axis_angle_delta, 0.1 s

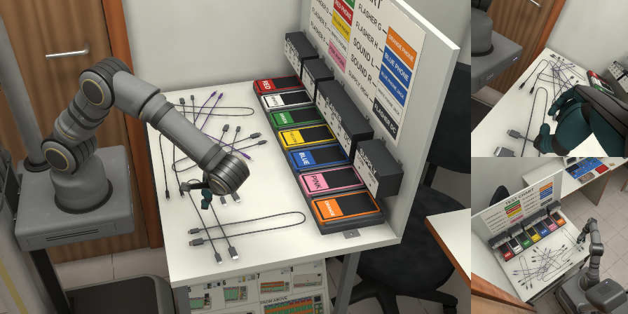R 352 -170 921, -27 5 -96, 19 98 0, 8, tips 14 24 89, 15 52 90, 5 36 62. Base. Camera 253 -997 1760, 16 74 -65, 97 -22 -1

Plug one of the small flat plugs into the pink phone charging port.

position: 0.8 1.3 -5.8; rotation: 0.02 0.19 0.98 10.7; gripper: 1.2; thumb: 0.0 -0.2 0.1; index: -0.1 0.5 0.2; middle: 0.1 0.0 0.1
